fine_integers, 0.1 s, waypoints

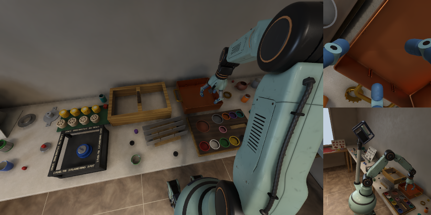R 462 -172 116, -1 1 -100, 98 18 -1, 77, tips 0 -47 147, 40 23 146, -40 23 146. Base. Head -10 55. Camera 44 197 674, 57 -10 -82, -17 -98 0
46152,-17235,11561,-20028,-24023,-69,7729,0,-4672,14675,4025,2315,14629,-4049,2341,14605,0,0,0,-1746,9587

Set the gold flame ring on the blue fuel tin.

47705,-21783,11624,-23215,-21036,20,7775,0,-4671,14680,4050,2339,14632,-4150,2455,14603,-14,19,0,-1725,9595
